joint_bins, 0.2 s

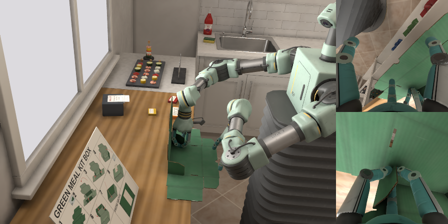R joints 72 20 -90 82 101 -96 15, 532 -78 896, 4 1 -100, 21 98 2, 0, tips 0 -8 145, 3 5 145, -6 3 145. L joints 57 18 -82 124 107 -133 36, 333 28 920, 8 0 -100, 39 92 3, 142, tips 0 82 146, 71 -41 146, -72 -41 147. Torso joints 467. Base. Camera 534 1204 1765, 4 -88 -48, -100 -8 5

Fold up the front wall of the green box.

128 128 128 128 128 128 128 46 128 128 128 128 128 128 128 128 128 117 111 108 130 107 116 147 255 128 128 128 128 128 128 128 128 128 129 128 128 128
